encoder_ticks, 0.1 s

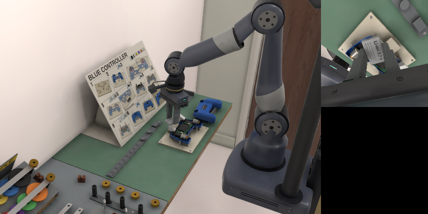R joints -12 17 104 0 59 -50, 400 76 100, 0 0 -100, 88 -47 0, 30. Torso joints 459. Base. Camera -60 1180 858, 36 -78 -51, -90 -44 4
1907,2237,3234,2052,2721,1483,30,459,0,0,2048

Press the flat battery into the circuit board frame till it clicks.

1965,2206,3279,2051,2715,1216,20,459,0,0,2048
